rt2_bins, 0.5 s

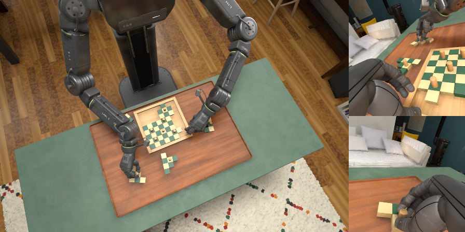R 617 -243 32, 49 16 -86, 63 -75 22, 6, tips 13 30 104, 20 48 105, 5 48 106, -8 34 52, -18 33 47. L 515 47 68, -15 -34 -93, -70 70 -15, 23, tips 12 -22 105, 20 -57 106, 5 -57 105, -8 -34 55, -18 -33 50. Base. Camera 742 -147 1008, -30 15 -94, 39 92 3

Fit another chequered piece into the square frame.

0 87 151 168 126 133 152 255 128 128 128 128 128 128 128 128 128 128 129 127 128 129 127 135 173 128 116 132 197 184 128 128 128 128 128 128 128 128 128 128 128 128 128 128 128 128 128 128
